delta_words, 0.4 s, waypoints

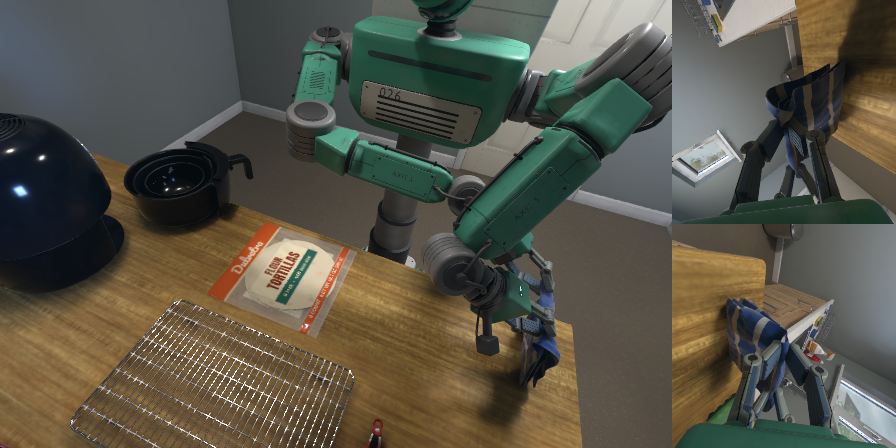R 411 490 371, 68 52 -52, 48 -85 -23, 5. L 372 491 284, 84 52 -18, -48 85 22, 4. Base. Camera 634, 4 69 72, 100 -6 0

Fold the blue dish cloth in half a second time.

R left 67 down 33 away 31 tipaway 0 close 5 L left 68 down 32 away 30 tipaway 0 close 4 B500500500
